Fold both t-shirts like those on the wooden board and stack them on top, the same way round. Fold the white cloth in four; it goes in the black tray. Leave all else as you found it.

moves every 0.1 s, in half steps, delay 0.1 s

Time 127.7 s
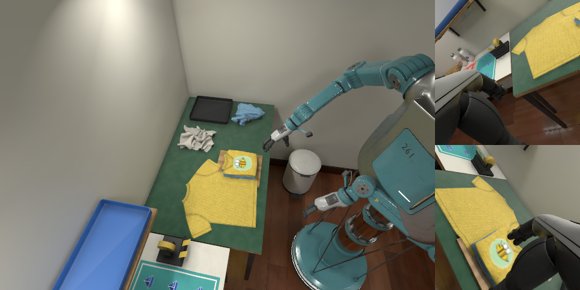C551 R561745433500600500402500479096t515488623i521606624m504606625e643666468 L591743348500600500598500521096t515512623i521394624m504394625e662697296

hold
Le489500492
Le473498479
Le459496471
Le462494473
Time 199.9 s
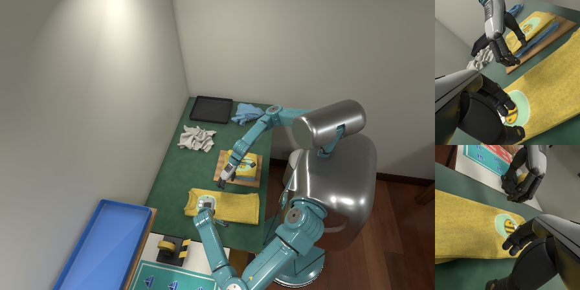C551 R497783405498600497425496434051t515513625i521579625m504580625e565732476 L477779364500600506502506400028t515475625i521432626m504432626e505725273

R482498490500472503500t500504500i500495500m500495500 L510514501t500499500i500501500
R482500490500472503500t500506500i500495500m500495500 L510516501501502499500t500499500i500501500
R480504486497470503500i500495500m500495500 L511520503501502499500m500501500
R477510486496470501500t500504500i500495500m500495500 L511522503503502500500t500499500i500501500
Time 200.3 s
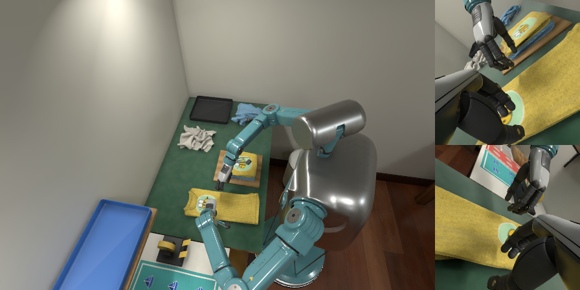C551 R493783402497600496441495420039t515518625i521573625m504573625e560728474 L479782364500600507501507400026t515474625i521433626m504432626e505726272

R477518483496472501500t500504500i500495500m500495500 L513522501m500501500
R479528485497472503500t500505500i500495500m500495500 L513524501503502500500t500499500i500501500
R486534489499476501500t500505500i500497500 L510528501m500501500
R491536494499482501500t500505500 L504532501
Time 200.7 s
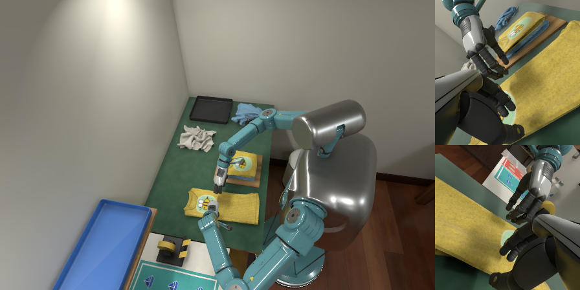C551 R489787399497600492459492409028t515523625i521567625m504567625e555730467 L482787365500600509500509400024t515473625i521434626m504433626e507728272

R497534497499490501500t500505499i500496499m500498499 L501534501
R499530499t500502500i500499500m500499500 L500530500
R500518500i500501500 L500520500
R500508500501500501500
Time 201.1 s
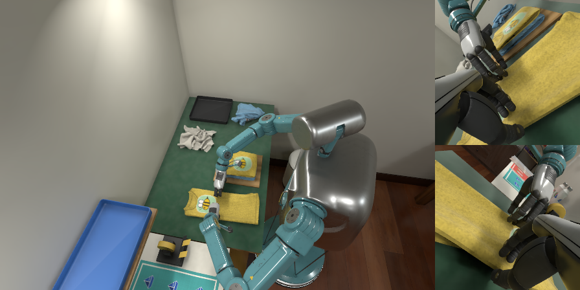C551 R488794398497600491465491407022t515528624i521564625m504565625e555734463 L482794365500600509500509400023t515473625i521434626m504434625e507731273

Ri500501500
hold
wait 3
R500502500 L500504500
R500506500 L500506500
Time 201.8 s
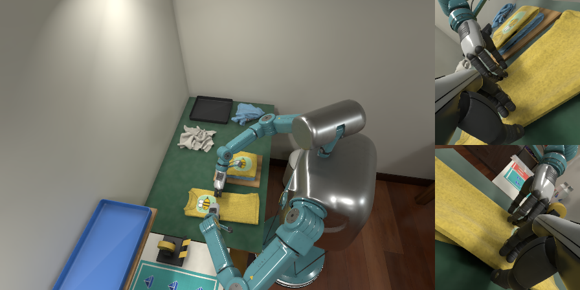C551 R488794398497600492465491407023t515527625i521566625m504565625e555734462 L482794365500600509500509400023t515473625i521434626m504434625e508731274

R500508500 L500508500
R500506500 L500508500
R499506499 L500508500
R499506499 L500506500
